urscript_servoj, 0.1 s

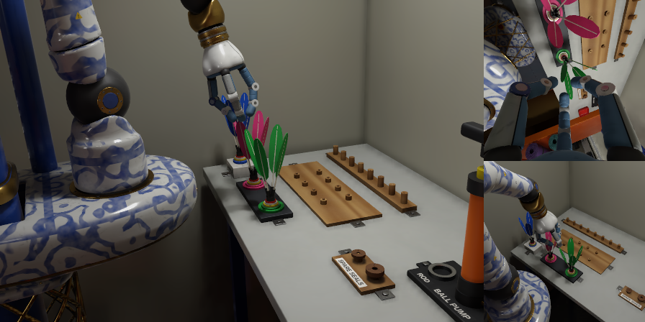R joints -16 -13 0 142 -23 46 82, 336 4 218, 21 -23 -95, 60 -74 31, 24, tips 0 -20 146, 17 10 147, -17 10 147. Torso joints 533. Base. Camera -19 -911 475, 34 88 -35, 92 -38 -6
servoj([-0.2787, -0.2342, -0.0080, 2.4754, -0.3992, 0.7987, 1.4255])
rq_move(212)
set_thumb([0.000, -0.020, 0.146])
set_index([0.017, 0.010, 0.147])
set_middle([-0.017, 0.010, 0.147])
set_torso([0.533])
set_base([0.000, 0.000, 0.0000])

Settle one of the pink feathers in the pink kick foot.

servoj([-0.3340, -0.2015, 0.0648, 2.3902, -0.3647, 0.8965, 1.4325])
set_thumb([0.000, -0.020, 0.147])
set_index([0.016, 0.011, 0.147])
